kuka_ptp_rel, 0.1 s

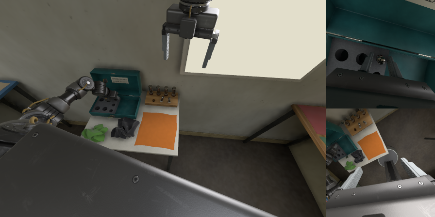R joints 152 -15 -130 85 -27 62 -154, 451 75 534, 0 0 -100, 0 -100 0, 110. L joints 21 53 -22 76 -54 -36 85, 538 564 53, 41 11 -91, 25 -97 0, 40. Torso joints 876. Base. Head 20 55. Camera 118 25 741, 54 20 -82, 34 -94 0

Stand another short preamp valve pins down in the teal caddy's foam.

L: PTP_REL {A1 0.00, A2 0.73, A3 0.14, A4 1.37, A5 -1.11, A6 -0.11, A7 1.49}
